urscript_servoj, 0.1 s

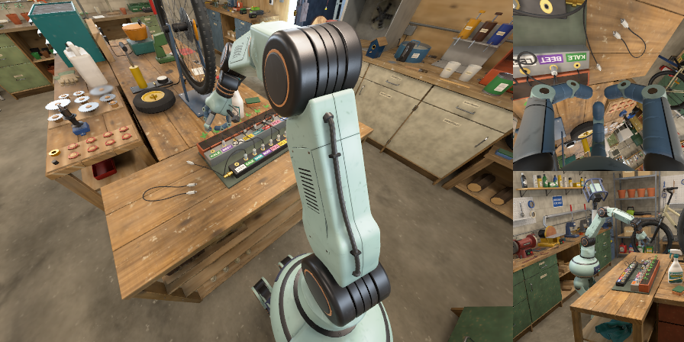R joints 13 23 80 32 66 -93, 574 -16 1098, 20 42 -89, 34 82 46, 20, tips 0 -18 132, 15 9 132, -16 9 132. Torso joints 267. Base. Camera 34 165 1510, 50 -37 -78, -60 -80 0
servoj([0.2317, 0.4100, 1.3929, 0.5590, 1.1473, -1.6186])
rq_move(219)
set_thumb([0.000, -0.018, 0.132])
set_index([0.015, 0.009, 0.132])
set_middle([-0.016, 0.009, 0.132])
set_torso([0.267])
set_base([0.000, 0.000, 0.0000])

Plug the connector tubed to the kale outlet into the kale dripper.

servoj([0.1193, 0.5071, 1.2235, 0.4380, 1.1817, -1.4811])
rq_move(218)
set_index([0.016, 0.009, 0.132])
